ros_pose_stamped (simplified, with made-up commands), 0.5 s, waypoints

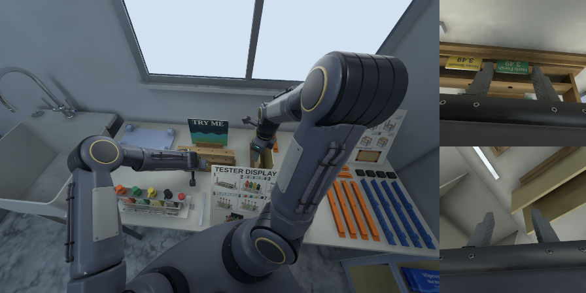R 348 -360 212, 0 0 -100, 50 -87 0, 55. L 507 -127 39, 39 -23 -89, 50 86 0, 56. Base. Head -25 52. Camera 41 -33 797, 56 -26 -79, -42 -91 0
right_pose: {position: {x: 0.3478, y: -0.3597, z: 0.2119}, orientation: {x: 0.966, y: 0.258, z: 0.000, w: 0.001}}
right_gripper: {position: 0.0551}
left_pose: {position: {x: 0.5067, y: -0.1267, z: 0.0387}, orientation: {x: 0.253, y: 0.939, z: -0.059, w: 0.226}}
left_gripper: {position: 0.0563}
base: {forward: 0.0000, left: 0.0000, turn_left: 0.000}
head: {pan: -0.435, tilt: 0.909}

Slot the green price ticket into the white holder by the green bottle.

right_pose: {position: {x: 0.3485, y: -0.3594, z: 0.2119}, orientation: {x: 0.966, y: 0.258, z: 0.000, w: 0.001}}
left_pose: {position: {x: 0.5073, y: -0.1267, z: 0.0393}, orientation: {x: 0.252, y: 0.939, z: -0.062, w: 0.225}}
left_gripper: {position: 0.0412}
base: {forward: 0.0000, left: -0.0001, turn_left: 0.000}
head: {pan: -0.433, tilt: 0.909}
